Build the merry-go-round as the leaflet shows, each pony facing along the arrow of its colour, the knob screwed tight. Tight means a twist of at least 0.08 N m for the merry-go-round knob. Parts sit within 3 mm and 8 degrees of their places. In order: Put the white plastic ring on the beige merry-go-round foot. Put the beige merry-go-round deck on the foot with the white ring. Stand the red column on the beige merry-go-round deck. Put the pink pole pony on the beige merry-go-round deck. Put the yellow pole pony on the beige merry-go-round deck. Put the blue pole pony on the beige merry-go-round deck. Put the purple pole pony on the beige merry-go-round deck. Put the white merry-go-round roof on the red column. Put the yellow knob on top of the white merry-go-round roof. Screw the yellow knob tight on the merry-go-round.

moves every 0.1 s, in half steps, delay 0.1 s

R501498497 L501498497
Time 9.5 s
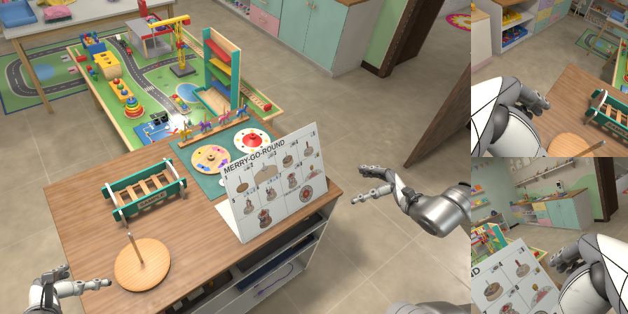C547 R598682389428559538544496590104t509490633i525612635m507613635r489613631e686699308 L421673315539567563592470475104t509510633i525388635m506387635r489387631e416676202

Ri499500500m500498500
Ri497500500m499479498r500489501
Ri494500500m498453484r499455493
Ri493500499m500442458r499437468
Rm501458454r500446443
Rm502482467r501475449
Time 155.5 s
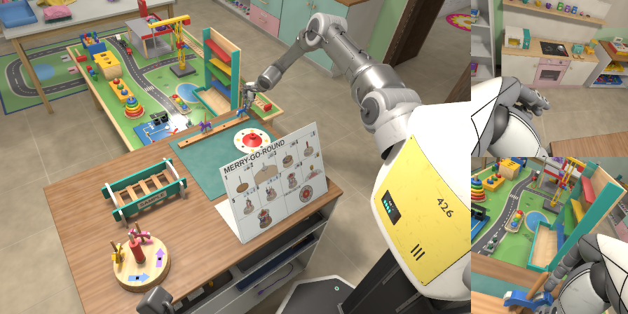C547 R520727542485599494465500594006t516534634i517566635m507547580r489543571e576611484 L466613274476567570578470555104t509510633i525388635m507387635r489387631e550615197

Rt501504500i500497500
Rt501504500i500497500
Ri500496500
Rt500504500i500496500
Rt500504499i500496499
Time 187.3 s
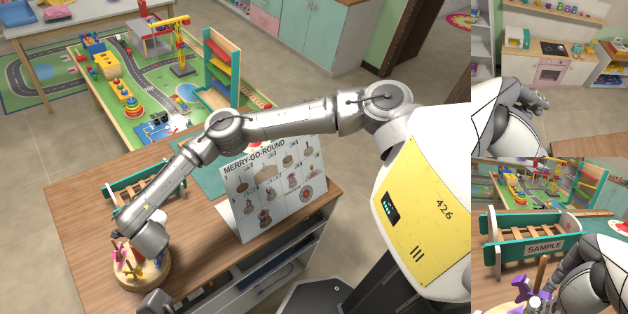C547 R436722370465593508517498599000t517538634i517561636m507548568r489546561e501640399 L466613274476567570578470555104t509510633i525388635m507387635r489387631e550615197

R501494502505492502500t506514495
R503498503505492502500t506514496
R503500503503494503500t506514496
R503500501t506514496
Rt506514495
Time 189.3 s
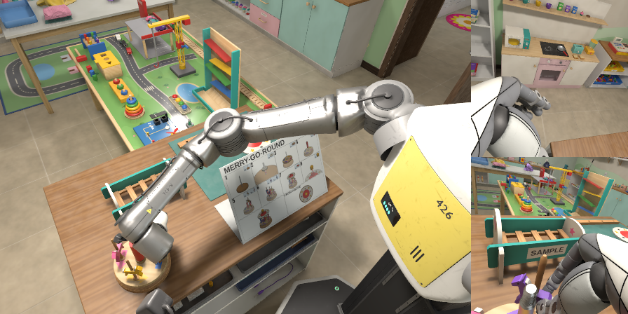C547 R436722371464592511511493599000t517538634i517561636m507548568r489546561e501640399 L466613274476567570578470555104t509510633i525388635m507387635r489387631e550615197

R503506503t506514495
Rt506514495
R503500501t506514495
Rt506514496
Rt506514496
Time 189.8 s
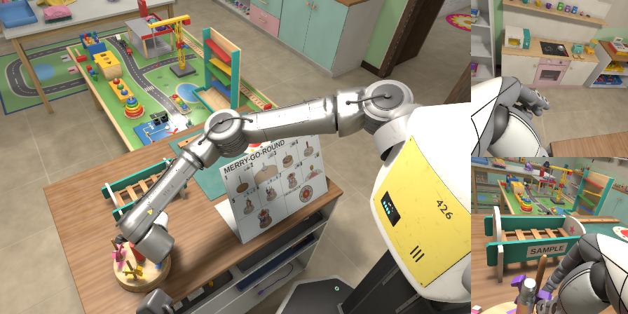C547 R436724371464593511511493599000t517538634i518561636m507548568r489546561e501641399 L466613274476567570578470555104t509510633i525388635m507387635r489387631e550615197

Rt506514496
R503502501t506514495
R501506502t506514495
R501508502t506514495
R503508501t505511497i502488496
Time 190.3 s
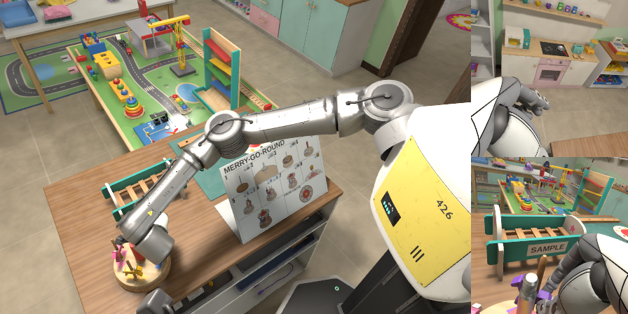C547 R436725371464593511511493599000t517538634i518561636m507548568r489546561e501642398 L466613274476567570578470555104t509510633i525388635m507387635r489387631e550615197

Rt501504499i500496499
Rt500499500i500501500
hold
Rt500499500
Ri500501500
Rt500497500i500503500
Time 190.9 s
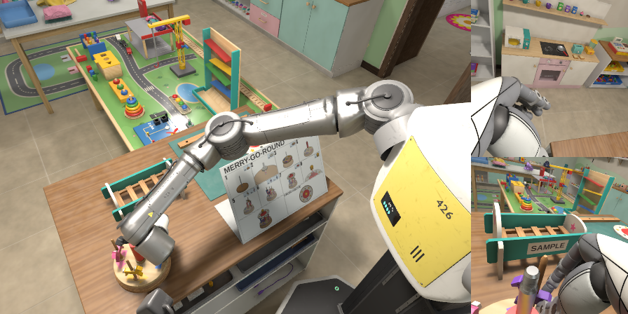C547 R436726371464592511511493599003t516536634i518563636m507548568r489546561e501642398 L466613274476567570578470555104t509510633i525388635m507387635r489387631e550615197

Rt499493500i499509499m500500502r500499503
Rt499492500i499509499m500497505r500499506
Rt499495500m500499507r500499506
Rt500499500i499502500m500500504r500499506
Rm500500503r500499505
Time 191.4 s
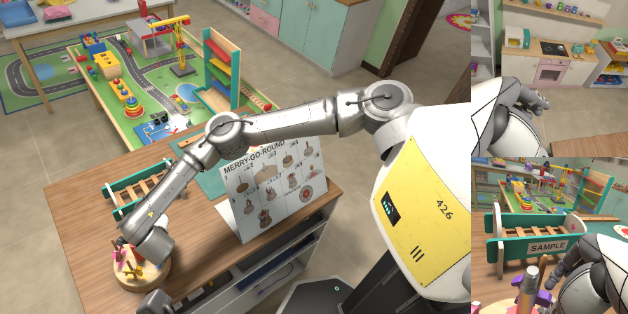C547 R436726371464592511511493599015t515529634i517573635m507547574r489545567e501642398 L466613274476567570578470555104t509510633i525388635m507387635r489387631e550615197

Rm500500502r500499504
Rm500500502
Rm500500502
Rm500500502
Rm500500502
R503494503m500500502
R503476503m500500502
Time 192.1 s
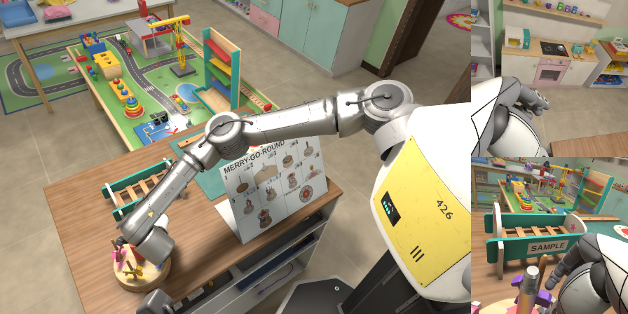C547 R436725371464592511511493599014t515529634i516572636m507546578r489544571e501642398 L466613274476567570578470555104t509510633i525388635m507387635r489387631e550615197

R505452502m499501502
R511426500e487450516
R515410505t500498500i500502500e485436523
R520412524500502500500t499495500i500505500e495446543
R524430551500504500500t499491500i500508500e502450555
